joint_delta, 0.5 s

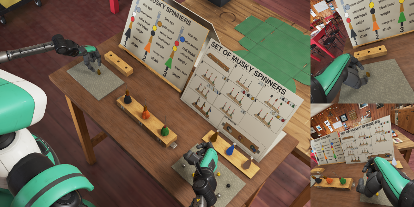R joints 62 88 -77 110 -44 17 -173, 490 -264 155, 12 81 -58, 99 -15 1, 11, tips 18 28 106, 18 65 107, 6 43 74, -10 40 66, -22 39 60. L joints 29 67 -35 96 59 -46 44, 541 361 47, 7 -30 -95, -97 -26 1, 14, tips 15 -26 124, 15 -67 125, 7 -44 74, -10 -40 66, -22 -39 59. Torso joints 311. Base. Camera -10 -590 1181, 42 43 -80, 72 -69 1

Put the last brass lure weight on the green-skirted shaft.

R500500500500500500500499t500500500i500499500m500500500r500500501l501500501 L489471488482464519510499t500500500i500501500m500500500r500500500l500500500 B500500500
